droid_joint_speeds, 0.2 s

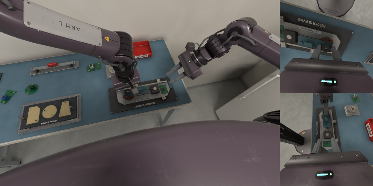R joints 26 74 -32 109 -69 24 -151, 410 -232 122, 1 69 -73, 100 -2 0, 32. L joints 114 -4 -130 98 -47 18 18, 417 -31 69, 0 1 -100, -14 99 1, 37. Torso joints 773. Base. Head -14 62. Camera 118 -18 614, 45 -11 -89, -24 -97 0

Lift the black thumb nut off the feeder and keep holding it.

[0.01, -0.01, 0.00, 0.00, -0.01, -0.01, 0.00, 0.71, 0.05, -0.02, -0.05, 0.02, 0.07, 0.03, -1.99, 0.67, -0.001, 0.000, 0.000, 0.00, 0.00, 0.00]
